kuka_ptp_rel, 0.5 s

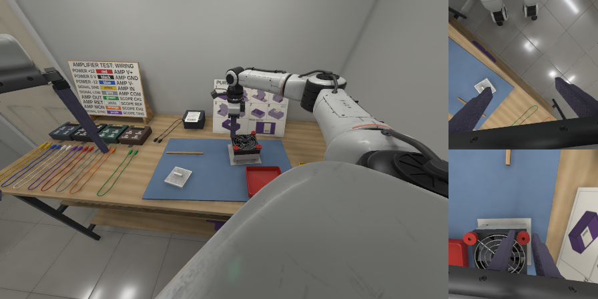R joints 87 63 -92 65 91 -85 142, 506 -523 108, 0 0 -100, 63 -78 0, 34. L joints 126 11 -99 77 125 -96 65, 441 15 363, 0 0 -100, 0 100 0, 128. Torso joints 394. Base. Head -47 43. Camera 127 -60 549, 50 -53 -68, -73 -69 0

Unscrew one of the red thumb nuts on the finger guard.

R: PTP_REL {A1 -0.01, A2 0.00, A3 0.02, A4 -0.03, A5 0.02, A6 -0.03, A7 -0.19}
R: GRIP(0.2)
